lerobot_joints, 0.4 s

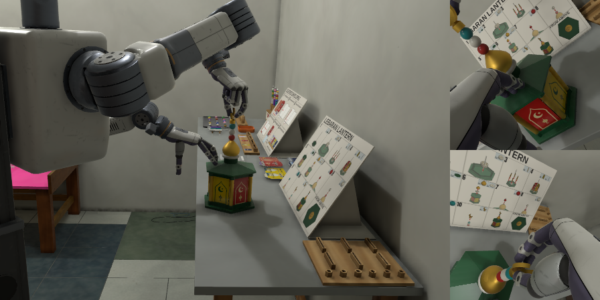R joints 111 5 -115 70 94 -105 136, 605 -78 289, 0 0 -100, 18 -98 0, 10, tips 14 33 125, 23 57 125, 7 61 125, -10 42 59, -21 41 53. L joints 36 29 -52 113 34 -55 16, 519 -8 120, 21 -22 -95, -65 70 -30, 96, tips 15 12 123, 21 -106 124, 4 -106 125, -13 -107 122, -28 -104 102. Torso joints 694. Base. Camera -420 -868 528, 75 60 -27, 63 -77 4
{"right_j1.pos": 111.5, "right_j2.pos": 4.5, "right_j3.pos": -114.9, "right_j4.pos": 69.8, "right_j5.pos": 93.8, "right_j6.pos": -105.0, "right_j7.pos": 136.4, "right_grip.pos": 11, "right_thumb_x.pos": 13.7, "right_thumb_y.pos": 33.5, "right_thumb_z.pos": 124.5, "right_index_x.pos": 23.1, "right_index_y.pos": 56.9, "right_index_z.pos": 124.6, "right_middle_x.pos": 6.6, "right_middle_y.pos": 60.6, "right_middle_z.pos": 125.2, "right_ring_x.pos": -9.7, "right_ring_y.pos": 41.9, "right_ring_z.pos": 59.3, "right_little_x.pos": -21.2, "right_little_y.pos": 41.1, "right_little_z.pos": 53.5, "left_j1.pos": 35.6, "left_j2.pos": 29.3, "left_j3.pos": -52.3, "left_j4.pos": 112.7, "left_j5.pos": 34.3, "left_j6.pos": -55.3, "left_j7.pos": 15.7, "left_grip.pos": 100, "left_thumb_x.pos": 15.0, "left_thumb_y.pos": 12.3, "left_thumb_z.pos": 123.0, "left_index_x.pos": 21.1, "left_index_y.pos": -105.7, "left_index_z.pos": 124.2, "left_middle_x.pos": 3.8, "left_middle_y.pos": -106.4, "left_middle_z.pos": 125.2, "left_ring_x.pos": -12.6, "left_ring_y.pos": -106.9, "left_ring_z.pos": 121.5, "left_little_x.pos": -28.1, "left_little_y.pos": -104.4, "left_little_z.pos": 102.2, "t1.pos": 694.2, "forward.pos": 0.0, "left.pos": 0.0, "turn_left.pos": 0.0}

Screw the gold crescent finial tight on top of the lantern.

{"right_j1.pos": 116.6, "right_j2.pos": 10.8, "right_j3.pos": -112.7, "right_j4.pos": 81.5, "right_j5.pos": 86.9, "right_j6.pos": -96.9, "right_j7.pos": 119.4, "right_grip.pos": 16, "right_thumb_x.pos": 14.6, "right_thumb_y.pos": 30.9, "right_thumb_z.pos": 124.5, "right_index_x.pos": 23.1, "right_index_y.pos": 61.2, "right_index_z.pos": 125.6, "right_middle_x.pos": 6.6, "right_middle_y.pos": 61.5, "right_middle_z.pos": 125.3, "right_ring_x.pos": -9.7, "right_ring_y.pos": 39.9, "right_ring_z.pos": 62.7, "right_little_x.pos": -21.2, "right_little_y.pos": 39.8, "right_little_z.pos": 57.8, "left_j1.pos": 36.2, "left_j2.pos": 28.6, "left_j3.pos": -53.1, "left_j4.pos": 111.2, "left_j5.pos": 35.2, "left_j6.pos": -56.7, "left_j7.pos": 15.4, "left_grip.pos": 92, "left_thumb_x.pos": 15.0, "left_thumb_y.pos": 12.0, "left_thumb_z.pos": 123.1, "left_index_x.pos": 21.1, "left_index_y.pos": -105.6, "left_index_z.pos": 124.2, "left_middle_x.pos": 4.2, "left_middle_y.pos": -93.7, "left_middle_z.pos": 127.3, "left_ring_x.pos": -12.6, "left_ring_y.pos": -106.9, "left_ring_z.pos": 121.5, "left_little_x.pos": -28.1, "left_little_y.pos": -104.4, "left_little_z.pos": 102.2, "t1.pos": 694.5, "forward.pos": 0.0, "left.pos": 0.0, "turn_left.pos": 0.0}
